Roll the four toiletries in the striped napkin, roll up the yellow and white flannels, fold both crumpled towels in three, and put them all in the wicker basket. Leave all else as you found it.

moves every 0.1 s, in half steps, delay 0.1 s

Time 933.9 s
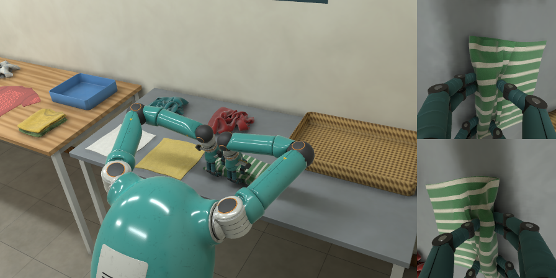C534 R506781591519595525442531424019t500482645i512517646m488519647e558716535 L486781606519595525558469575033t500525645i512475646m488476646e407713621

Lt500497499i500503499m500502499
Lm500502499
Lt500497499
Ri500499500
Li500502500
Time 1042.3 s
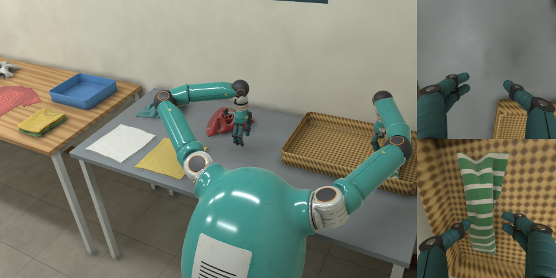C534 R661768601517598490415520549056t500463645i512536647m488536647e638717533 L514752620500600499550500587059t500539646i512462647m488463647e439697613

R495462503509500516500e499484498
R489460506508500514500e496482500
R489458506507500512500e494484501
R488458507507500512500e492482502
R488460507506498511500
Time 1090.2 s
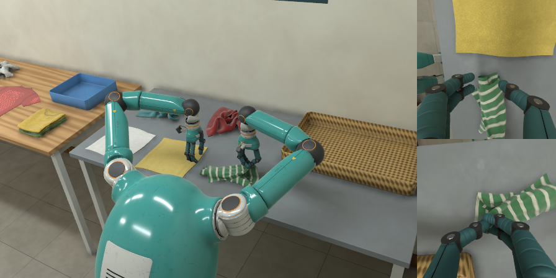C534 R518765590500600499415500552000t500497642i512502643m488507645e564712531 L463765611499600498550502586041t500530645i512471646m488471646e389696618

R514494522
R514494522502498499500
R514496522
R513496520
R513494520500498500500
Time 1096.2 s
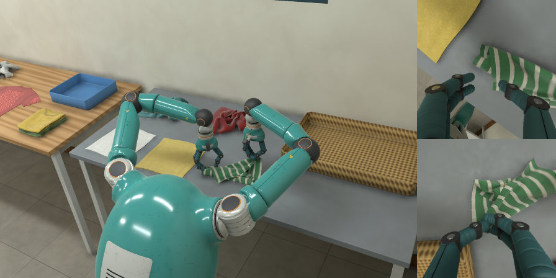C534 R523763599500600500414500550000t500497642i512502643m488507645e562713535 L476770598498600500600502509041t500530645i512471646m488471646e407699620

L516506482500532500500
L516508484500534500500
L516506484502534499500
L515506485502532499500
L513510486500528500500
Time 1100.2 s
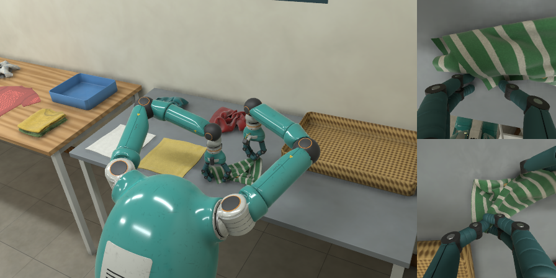C534 R523763599500600500414500550000t500497642i512502643m488507645e562713535 L482783593499600500594501465041t500530645i512471646m488471646e416707621

L500504500
L498506501
hold
L498504501501500502500m500499500
hold
Lt500501501
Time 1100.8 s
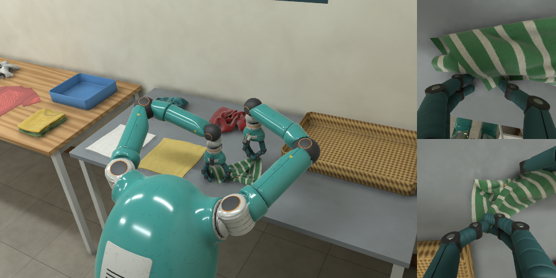C534 R523763599500600500414500550000t500497642i512502643m488507645e562713535 L482783593499600500594501465042t500530645i512471646m488471646e416707621

Lt500497500i500502500m500503500
Lt500489497i500508498m500509498
Lt500482495i500514497m500515497
Lt500498500i500502500m500501500
L500502500t500494499i500506499m500505499
L500502500t500492498i500508498m500508498
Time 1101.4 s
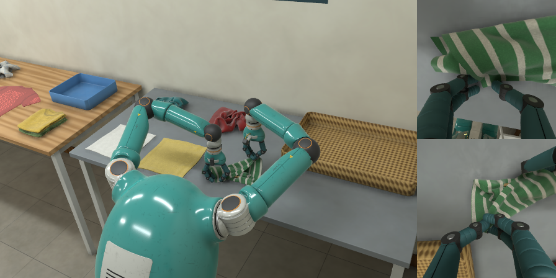C534 R523763599500600500414500550000t500497642i512502643m488507645e562713535 L482784593498600501594502465022t500519643i512480645m488480645e416707621

L500504500t500494499i500506499m500506499
Lt500499501i500502501m500502501
L500502500
Lt500504503i500498502m500498502
hold
hold
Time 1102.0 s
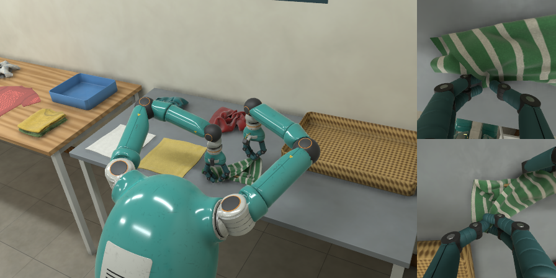C534 R523763599500600500414500550000t500497642i512502643m488507645e562713535 L482784593499600501594502465011t500514643i512485645m488486645e417707621

Lt500504502i500498501m500497501
Lt500506502i500496501m500495501
Lt500508502i500494501m500493501
Lt500509502i500493501
L500504500t500509502i500493501m500494501
Lt500509503m500495502
L500504500t500501501i500500501m500499501
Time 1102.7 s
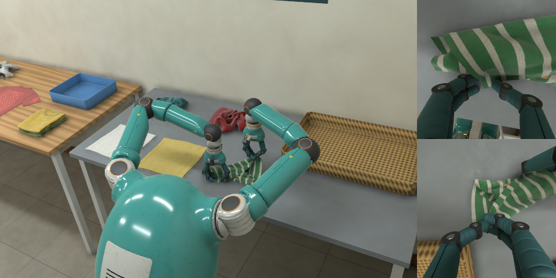C534 R523763599500600500414500550000t500497642i512502643m488507645e562713535 L482783593499600501594502465024t500520644i512479646m488479646e416707621

Lt500493499i500507499m500506499
L498504501t500485495i500513497m500512497
Lt500482493i500515495m500514495
L500502500t500483493i500514495m500514495
Lt500492498i500508498m500508498
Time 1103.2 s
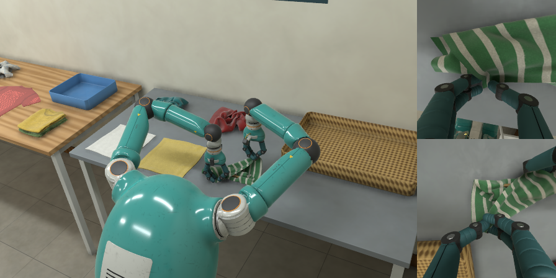C534 R523763599500600500414500550000t500497642i512502643m488507645e562713535 L482784593498600501594502465000t500505640i512491643m488490643e416707622

L500502500t500516507i500490504m500491504
L500500500t500520508i500487505m500490505
Lt500519507
Lt500514504i500492503m500494502
Lt500510503i500495502
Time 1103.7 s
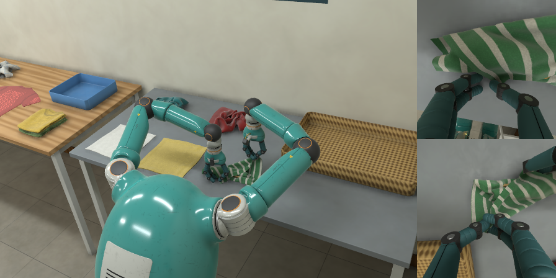C534 R523763599500600500414500550000t500497642i512502643m488507645e562712535 L482783593499600501594502465015t500516645i512483647m488485646e416707621

Lm500499500
Lt500507502
Lt500499500i500503499m500502499
L500506500t500489496i500509496m500508497
L500504500t500482492i500515494m500513495
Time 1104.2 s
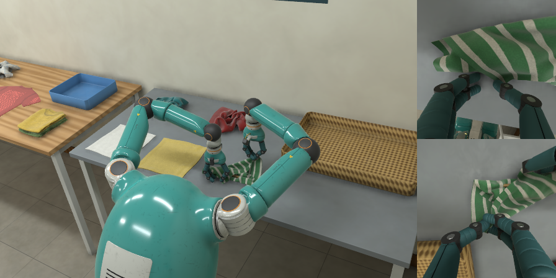C534 R523763599500600500414500550000t500497642i512502643m488507645e562713535 L482783593499600501594501465020t500519646i512482647m488484646e416707621

Lt500480491i500516494m500514495
L500502500t500489495i500510497m500509497
L500502500t500511506i500492504m500492504
L500504500t500511506i500492504m500492504
L500504500t500505504i500496502m500497502
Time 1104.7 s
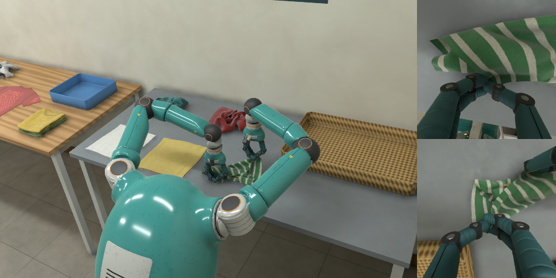C534 R523763599500600500414500550000t500497642i512502643m488507645e562713535 L482784593498600501594502465000t500508642i512492644m488492644e417707622

L498506501t500505503i500496502m500496502
Lt500496499i500504499m500503499
L498506501t500487494i500511496m500511496
Lt500480490i500517493m500516493
L500502500t500483491m500514494
Li500512495m500512495
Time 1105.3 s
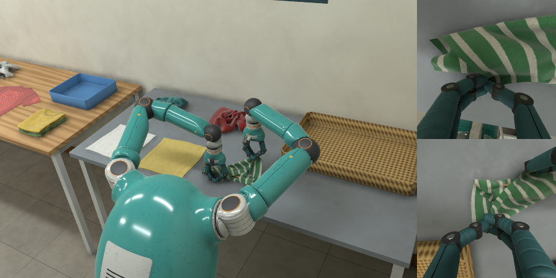C534 R523763599500600500414500550000t500497642i512502643m488507645e562713535 L482784593498600501594502465000t500502640i512497643m488496643e416707622

L500502500t500487493i500512495m500512495
L500500500
Lt500486492
Li500512494m500512494
hold
hold
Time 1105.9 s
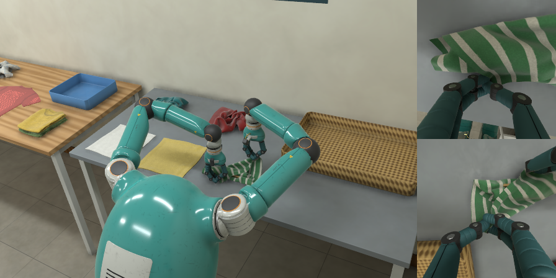C534 R523763599500600500414500550000t500497642i512502643m488507645e562713535 L482784593498600501594502465000t500501641i512497644m488497643e416707622

Lt500504505i500499503m500499503
L500502500
L500504500t500502504i500500503
L498508501t500498501i500503501m500502501
L498508501t500500501i500501500m500501500
L498506501t500490495i500508496m500508496
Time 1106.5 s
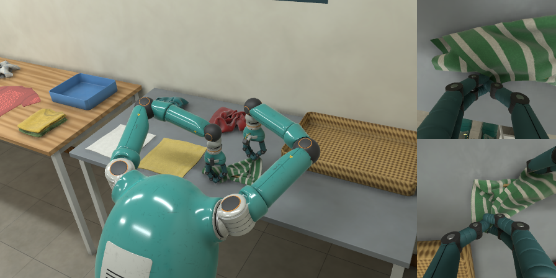C534 R523763599500600500414500550000t500497642i512502643m488507645e562713535 L482783592499600501594501465000t500503645i512497647m488496646e416707621

L498506501t500481489i500516492m500515492
Lt500477485i500519489m500519489
hold
Lt500480487i500518490m500518490
Lm500517491
